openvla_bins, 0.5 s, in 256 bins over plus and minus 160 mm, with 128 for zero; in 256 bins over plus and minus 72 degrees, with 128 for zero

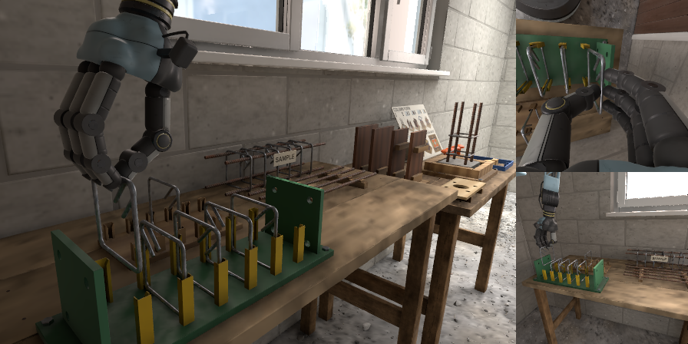R -175 -6 424, -23 97 2, -66 -14 -74, 1, tips 0 -13 176, 30 11 178, 0 11 178, -30 12 178. Camera 318, 2 -97 -25

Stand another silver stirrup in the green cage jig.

127 134 129 128 128 128 0 128 128 128 128 128 128 128 128 128 128 128 128
